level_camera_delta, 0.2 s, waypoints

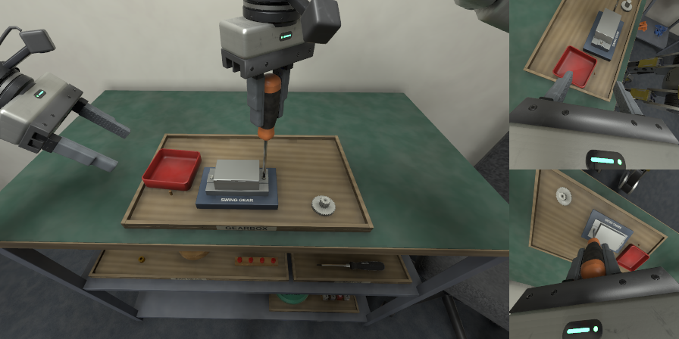R 19 179 289, 0 100 0, -78 0 -62, 29. L -233 237 281, 65 75 10, 15 0 -99, 75. Base. Head 3 46. Camera 376, 0 72 69, 100 0 0

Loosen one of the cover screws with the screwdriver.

R501503500500497500490 L500500500500500500500 B500500500
